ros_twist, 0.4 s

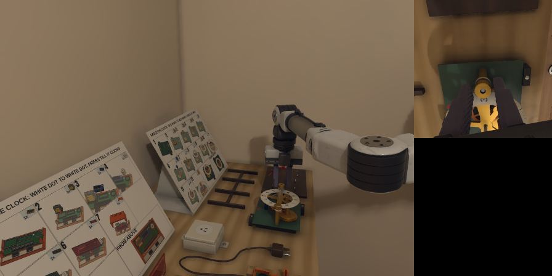R 762 -69 890, 0 0 -100, -94 -34 1, 26. Base. Camera 570 791 1305, 45 -84 -29, -88 -47 -2

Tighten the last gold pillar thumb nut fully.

twist: {linear: {x: 0.000, y: 0.000, z: 0.000}, angular: {x: 0.00, y: 0.00, z: 0.01}}
gripper: {position: 0.013}
cmd_vel: {linear: {x: 0.000, y: 0.000}, angular: {z: 0.000}}
